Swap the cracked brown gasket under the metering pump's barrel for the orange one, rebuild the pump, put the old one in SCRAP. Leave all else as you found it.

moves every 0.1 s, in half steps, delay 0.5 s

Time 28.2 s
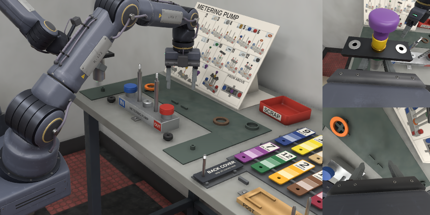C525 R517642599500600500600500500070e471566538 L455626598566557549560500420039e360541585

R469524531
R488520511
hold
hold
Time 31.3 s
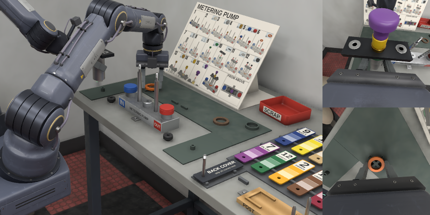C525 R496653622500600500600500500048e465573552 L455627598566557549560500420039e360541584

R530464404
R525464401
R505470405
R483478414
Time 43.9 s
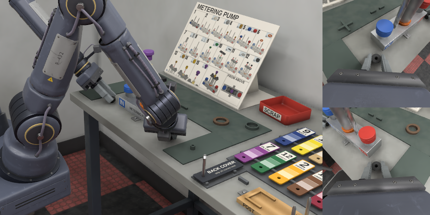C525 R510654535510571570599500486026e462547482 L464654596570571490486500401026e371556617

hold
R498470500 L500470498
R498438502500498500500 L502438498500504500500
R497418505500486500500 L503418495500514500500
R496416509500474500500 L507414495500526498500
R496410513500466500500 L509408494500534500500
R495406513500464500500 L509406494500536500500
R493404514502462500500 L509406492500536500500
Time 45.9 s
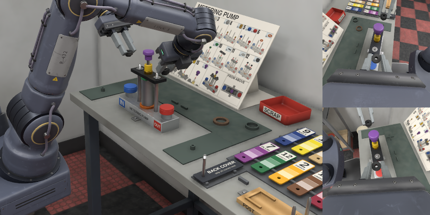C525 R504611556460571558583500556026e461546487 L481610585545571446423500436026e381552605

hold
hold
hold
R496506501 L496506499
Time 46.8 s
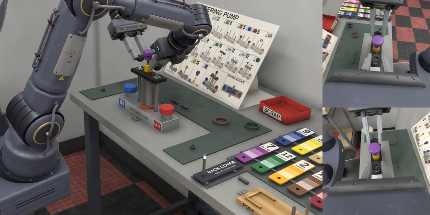C525 R499612564457571556580500560026e462547489 L488612578543571444420500440026e386553604

R496508501
hold
hold
L499496496
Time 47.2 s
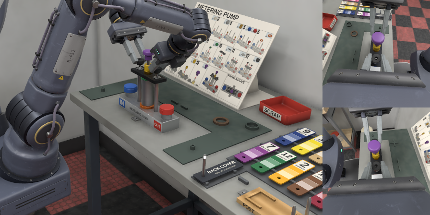C525 R499614564458570557580499560026e462546490 L488614578543571444420500440026e387554605

L501494494
L501494496
L502494500
L500494502
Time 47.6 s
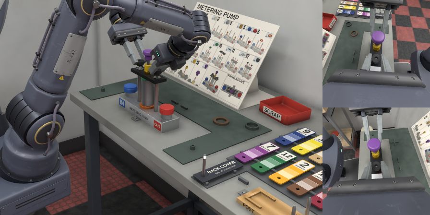C525 R499616563458571557580500560026e462547490 L488615579542571443420500440026e387554605

L498496502
L495496503
L492496502
L491498498
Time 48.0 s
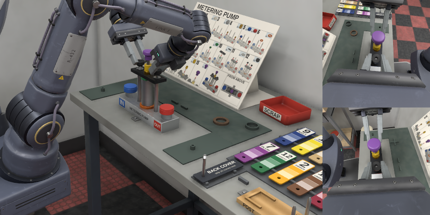C525 R499616563458571557580500560026e462547490 L488615579542571444420500440026e387554605

L493498495
L495498493500500500500
L496498493
L498500492
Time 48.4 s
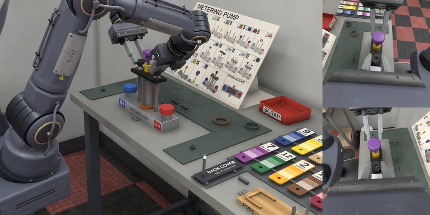C525 R499615563458571557580500560026e462547490 L488615579542571443420500440026e387554605

L501500494
L499502496
L498502498
hold
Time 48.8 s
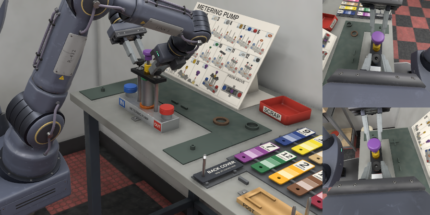C525 R499615563458571557580500560026e462547490 L488615579543571444420501440026e386554605

hold
hold
R496502501 L498504498
R498506500500500500510 L498508498500500500510
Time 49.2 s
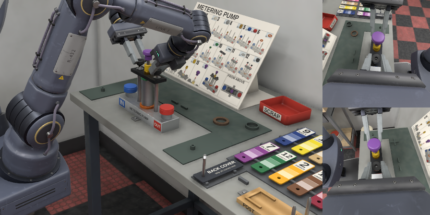C525 R499615563458571557580500560026e462547490 L488615579543571444420501440026e387554605

R498506500500500500503 L498508498498500500503
R498502498 L494504501
R506508480 L487504519
R515510464 L479508537
R519508474 L476508525
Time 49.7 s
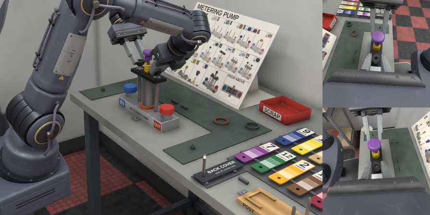C525 R499616563458571557580500560026e462547491 L488616579543571444420500440026e387554605

R511506502 L483504497
R482500540 L512500457
R454498564 L540498437
R455498550 L542498445
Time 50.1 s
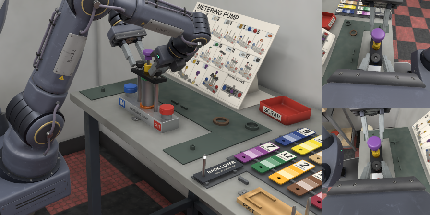C525 R501617560458571557580500560030e463547490 L486617582542570443420500440029e386555607

R479496508 L519498484
R513496461 L482498534
R538498435 L456498564
R535498452 L456496547
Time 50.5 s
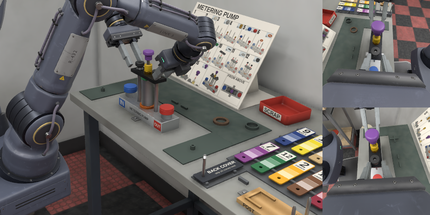C525 R498618565457571556579500561031e464547492 L488618577543571444421500439030e388555605

R517498493 L475496509
R485498538 L511498461
R458500564 L541500439
R457498549 L540500445
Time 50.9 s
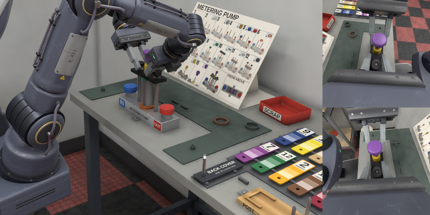C525 R499618563458571557580499560031e463547490 L488618579542570443420499440030e387555607

R477498509 L519500484
R511498461 L482498534
R538498435 L456498564
R537498450 L455498550
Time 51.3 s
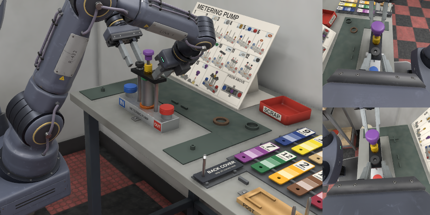C525 R500618563457571556580500561031e464547492 L487618579543571444421500439030e388555606

R516498491 L475498509
R485498538 L513498461
R458500564 L542498436
R457498549 L540498445
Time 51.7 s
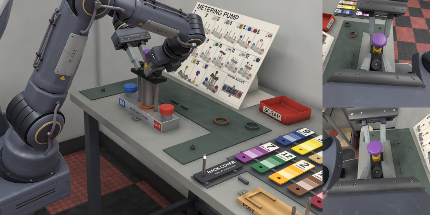C525 R499618563458571557580499560031e463547490 L488618579542570443420499440030e386555607

R477498507 L518498486
R511498461 L482498534
R540498435 L455498562e465494517
R537498452 L457498549
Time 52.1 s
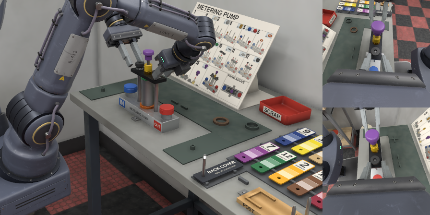C525 R500618564457571556580500561031e464547491 L487618579543571444421500439030e388555606

R516498491 L475498509
R485500538 L511498461
R456500564 L540498437
R457498549 L542498445
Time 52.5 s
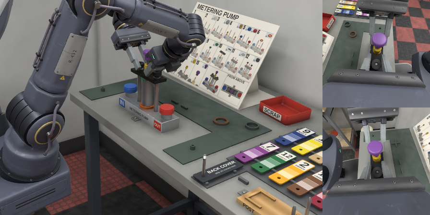C525 R499618563458571557580499560031e463547490 L488618579542570443420499440030e386555607

R479498506 L518498486
R511498461 L482498534
R538498437 L456498564
R537498452 L457498549
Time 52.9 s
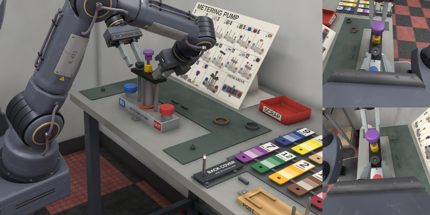C525 R500618563457571556580501561031e464547491 L487618579543571444421500439030e388555606

R518498490 L475498509
R485500538e502498520 L510498459
R456500564 L540498437
R457498549 L538498447
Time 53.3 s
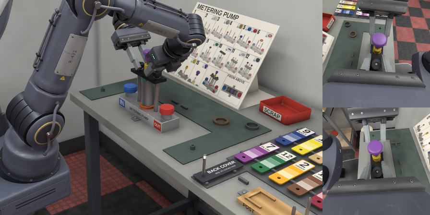C525 R499618563458571557580499560031e463547490 L488618579542570443420499440030e387555607

R479498506 L518500486
R511496461 L483498536
R538498437 L455498562
R539500451 L456498547
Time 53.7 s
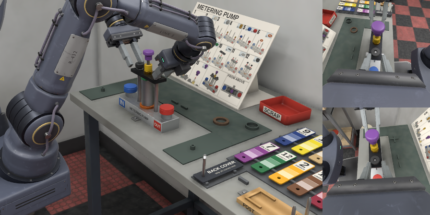C525 R500618564457571556580500561031e464547492 L487618579543571444421500439030e388555606

R522500485 L475498509
R486498533 L512498459
R456498564 L540498437
R453498552 L538502445
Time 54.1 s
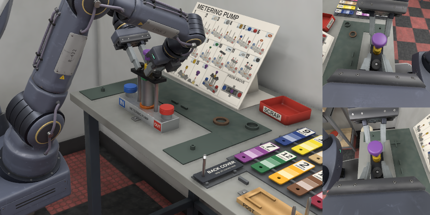C525 R499618564458570557580499560031e463547490 L488618579542570443420499440030e386555608

R474498513 L518502486
R509498465 L483500536
R538498437 L456498564e465494517
R537500450 L454500554
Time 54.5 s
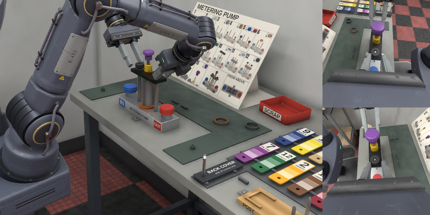C525 R500618563457571556580500561030e464547492 L487617579544570444421501439031e387555606

R522498485 L474498513
R488498533 L511498461
R458498564 L540498437
R457500549 L543502440
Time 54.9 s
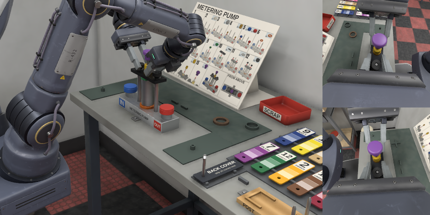C525 R500618562458570557580499560030e463547490 L487618580542570443420499440030e387555607

R474502513 L521504482
R506502470 L484498534
R538498437 L454496564
R544500444 L452498555
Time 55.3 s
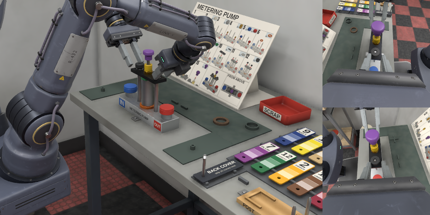C525 R499618565457571555579501561030e464547492 L488618578544570444421501439030e387555606

R523498483 L471496516
R495496515 L502498481
R473498528 L527498470502500500500
R473496526 L521500473
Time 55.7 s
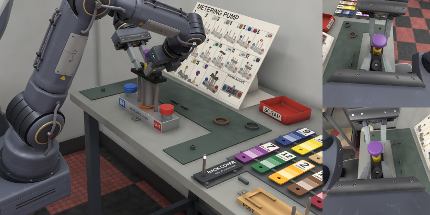C525 R498618564457571556579500561031e463547490 L488618578542570442420499440030e387556608

hold
hold
R498498498500500500490 L498498500500500500490
hold
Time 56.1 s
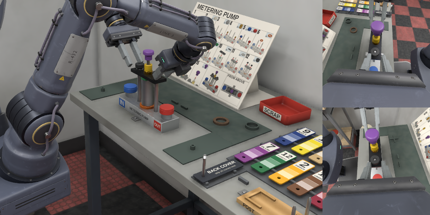C525 R502618561458571557580500560030e464547490 L486618581543570443420500440029e386555607

hold
L496498499
hold
hold
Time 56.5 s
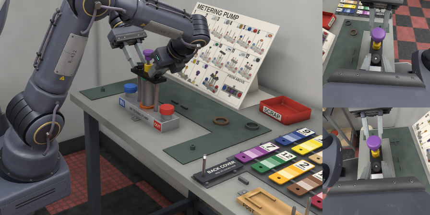C525 R499618564458571557580500560029e463547490 L488618578543571443420500440029e387555607

L496498499500502500504
R498498500500506500500 L496498499500506500500
R498498500500512500504 L496498499500512500500
R498498500500520500500 L496498499500520500500
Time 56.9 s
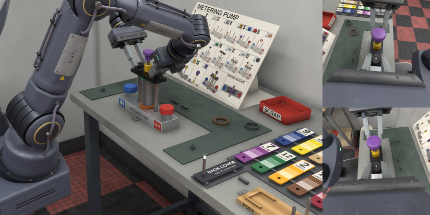C525 R499618564458571557580500560026e463547490 L488618578543571444420500440026e387555607

R500498500500526500500 L495498497500526500500
L495498497500518498500
R500498498500508500500 L495498497500508498500
hold
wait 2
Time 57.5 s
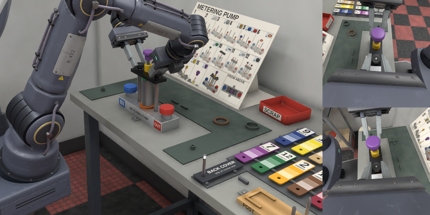C525 R499618564463570560585500553027e460546488 L488618579537571440415500447027e390558608

hold
R498498498500502500519 L497498496500502500519
hold
hold
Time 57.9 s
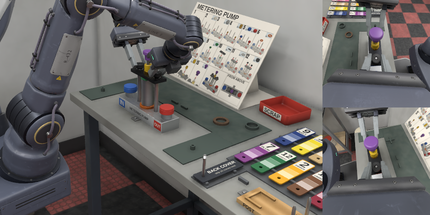C525 R499618564466570562588500548027e460546487 L488618579535571438413500451027e391558609

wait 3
R504490491 L492490510
R515470473 L484472524
R530466465500506498520 L477454537
R541482471500516498500 L473444546
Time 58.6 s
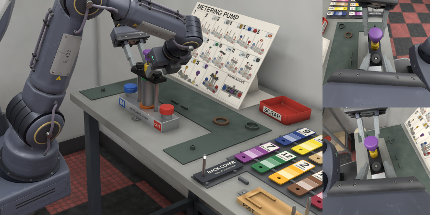C525 R499618564466570563588500548046e459546487 L487618578534571438412500452046e391558609

R552504484500526500500 L471442551
R558520494500532500500 L471442551
R561530498500536500500 L472450544
R563534500500538500500 L477458537
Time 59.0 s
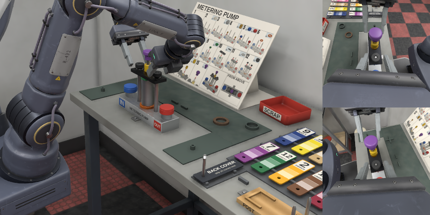C525 R503613559467570563589500546046e458545485 L485613582534571438412500452046e388557609

R565534497500538500500 L484472524
R565532497500536500500e516506521
R562532496500536498500 L496496501
R557530499500536498500
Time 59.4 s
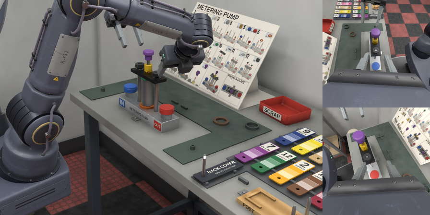C525 R514616557479571568596500529066e460546486 L480602592534571438412500452046e383556610

R555532497500536500500
R551536498500532500500
R549546500500526498500
R549554502500518498500
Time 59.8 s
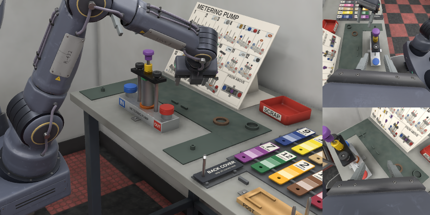C525 R528624557498571571600501502066e464548490 L478598596534571438412500452046e382556611

R544556504500512500500
R535552503500510500500
R521534502
R506514501
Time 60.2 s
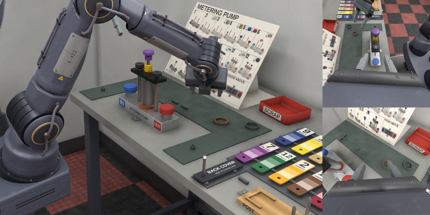C525 R540631557515571569597500478066e469550494 L478597596534571438412500452046e382556611

hold
R498496500
R498498500
R498498500500502500500
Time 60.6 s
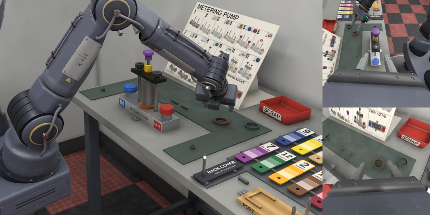C525 R549643558521571567595500469066e477555498 L478598596534571438412500452046e382556611

hold
hold
R502520512
R505538524
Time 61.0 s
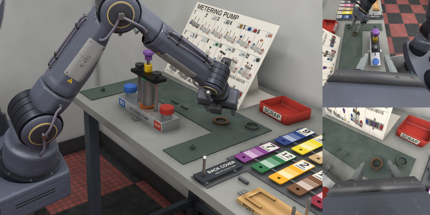C525 R550644558522571567595500469066e477556498 L478597596534571438412500452046e382555611

R506540527
R504530522500500498472
R502518512
R499508504
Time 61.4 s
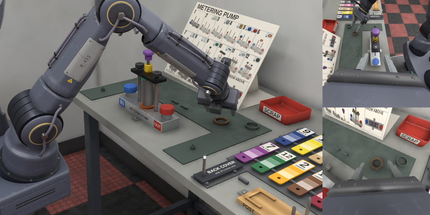C525 R550646559522571567595500468066e478556499 L478597596534571438412500452046e382556611

hold
hold
R498498498
hold
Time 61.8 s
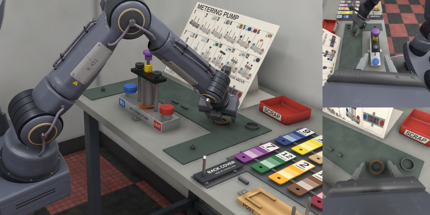C525 R551653563522571567595500469066e483560502 L478597596534571438412500452046e382555611

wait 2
R504470501
R513446505500502500500
R533446512500514500500e486490523
R553462518502526500500e495502536
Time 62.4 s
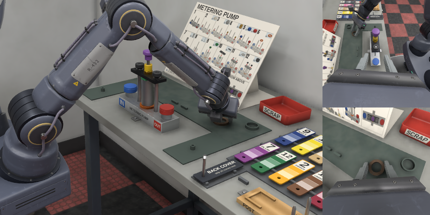C525 R551653563523571567595500469048e483560502 L478597596534571438412500452046e382555611

R570474523502534500500e505512544
R580474523500536500500
R580478525500536500500
R582482524500538498500
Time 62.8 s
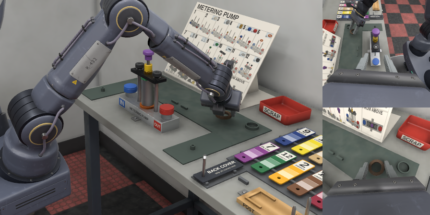C525 R555645564525571566593500465048e480558504 L478597596534571438412500452046e382555611

R585488526500536498500
R593494528500536498500
R596502530500536498500
R591508529500534498500
